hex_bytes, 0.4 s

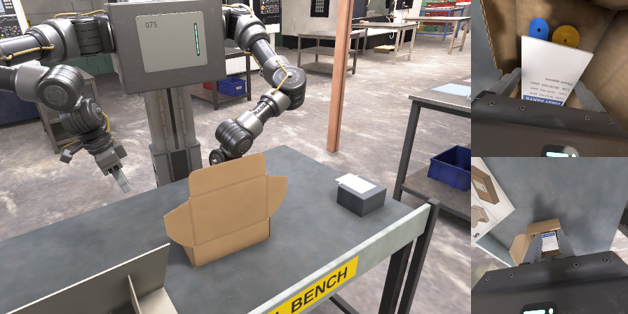R -319 428 716, 23 97 11, -45 0 89, 30. L -82 614 782, -15 99 -7, 46 0 -89, 104. Base. Camera 680, -2 45 89, 100 5 0

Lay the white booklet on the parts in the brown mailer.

800800800800800800B9D849808983800800800246800800800
